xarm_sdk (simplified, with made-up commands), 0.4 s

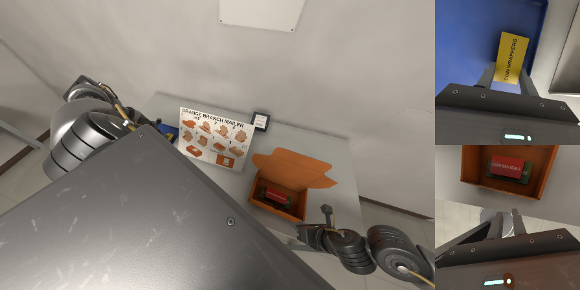R 356 -146 962, 17 34 -92, 69 -71 -13, 21. L 288 683 822, 27 10 -96, 33 -94 0, 49. Base. Head 42 56. Camera 103 48 1613, 41 37 -83, 67 -74 0
right.set_servo_cartesian([356.3, -145.9, 962.3, -171.8, -21.0, 41.4])
right.set_gripper_position(159)
left.set_servo_cartesian([287.5, 683.3, 822.2, -180.0, -16.7, 19.3])
left.set_gripper_position(377)
base.move(0.0, 0.0, 0.0)
head.move(42.0, 56.1)

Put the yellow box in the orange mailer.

left.set_servo_cartesian([274.6, 668.6, 895.7, -179.8, -16.7, 15.5])
left.set_gripper_position(350)
head.move(41.9, 56.1)
